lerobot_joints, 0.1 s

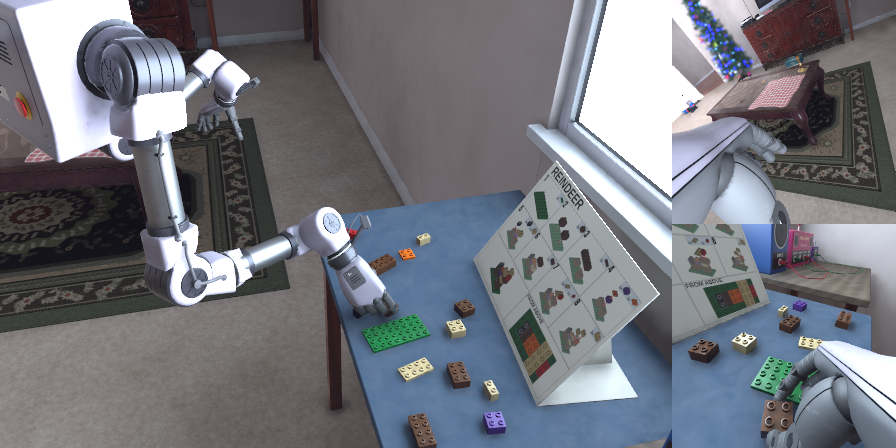R joints -13 11 93 -33 -76 135, 355 -464 765, 45 -15 -88, -41 -91 -6, 13, tips 13 26 124, 22 66 125, 5 44 69, -11 40 61, -27 38 55. L joints 18 -1 96 140 104 -98, 520 273 865, 12 1 -99, 4 -100 0, 96, tips 15 12 123, 26 -105 124, 5 -106 125, -16 -106 122, -40 -102 103. Torso joints 493. Base. Camera -391 -1037 1664, 58 56 -59, 68 -73 -2
{"right_j1.pos": -13.4, "right_j2.pos": 10.6, "right_j3.pos": 92.9, "right_j4.pos": -33.0, "right_j5.pos": -76.0, "right_j6.pos": 134.9, "right_grip.pos": 14, "right_thumb_x.pos": 12.5, "right_thumb_y.pos": 26.4, "right_thumb_z.pos": 123.7, "right_index_x.pos": 22.2, "right_index_y.pos": 65.9, "right_index_z.pos": 125.1, "right_middle_x.pos": 5.0, "right_middle_y.pos": 43.6, "right_middle_z.pos": 69.3, "right_ring_x.pos": -11.4, "right_ring_y.pos": 40.2, "right_ring_z.pos": 61.2, "right_little_x.pos": -27.2, "right_little_y.pos": 38.1, "right_little_z.pos": 55.4, "left_j1.pos": 17.8, "left_j2.pos": -1.2, "left_j3.pos": 95.6, "left_j4.pos": 140.1, "left_j5.pos": 104.2, "left_j6.pos": -98.2, "left_grip.pos": 100, "left_thumb_x.pos": 15.0, "left_thumb_y.pos": 12.0, "left_thumb_z.pos": 123.1, "left_index_x.pos": 25.9, "left_index_y.pos": -105.4, "left_index_z.pos": 124.4, "left_middle_x.pos": 5.0, "left_middle_y.pos": -106.2, "left_middle_z.pos": 125.3, "left_ring_x.pos": -16.1, "left_ring_y.pos": -106.4, "left_ring_z.pos": 121.7, "left_little_x.pos": -39.7, "left_little_y.pos": -102.1, "left_little_z.pos": 103.2, "t1.pos": 493.1, "forward.pos": 0.0, "left.pos": 0.0, "turn_left.pos": 0.0}

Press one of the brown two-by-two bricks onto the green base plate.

{"right_j1.pos": -13.6, "right_j2.pos": 11.3, "right_j3.pos": 95.9, "right_j4.pos": -32.0, "right_j5.pos": -78.7, "right_j6.pos": 133.9, "right_grip.pos": 0, "right_thumb_x.pos": 17.8, "right_thumb_y.pos": 49.8, "right_thumb_z.pos": 116.8, "right_index_x.pos": 20.3, "right_index_y.pos": 44.2, "right_index_z.pos": 116.7, "right_middle_x.pos": 5.0, "right_middle_y.pos": 43.6, "right_middle_z.pos": 66.3, "right_ring_x.pos": -11.4, "right_ring_y.pos": 40.2, "right_ring_z.pos": 58.2, "right_little_x.pos": -27.2, "right_little_y.pos": 38.1, "right_little_z.pos": 53.4, "left_j1.pos": 17.9, "left_j2.pos": -1.2, "left_j3.pos": 95.6, "left_j4.pos": 140.1, "left_j5.pos": 104.2, "left_j6.pos": -98.2, "left_grip.pos": 100, "left_thumb_x.pos": 15.0, "left_thumb_y.pos": 11.9, "left_thumb_z.pos": 123.1, "left_index_x.pos": 25.9, "left_index_y.pos": -105.4, "left_index_z.pos": 124.4, "left_middle_x.pos": 5.0, "left_middle_y.pos": -106.2, "left_middle_z.pos": 125.3, "left_ring_x.pos": -16.1, "left_ring_y.pos": -106.4, "left_ring_z.pos": 121.6, "left_little_x.pos": -39.7, "left_little_y.pos": -102.0, "left_little_z.pos": 103.2, "t1.pos": 493.1, "forward.pos": -0.1, "left.pos": -0.2, "turn_left.pos": 0.0}
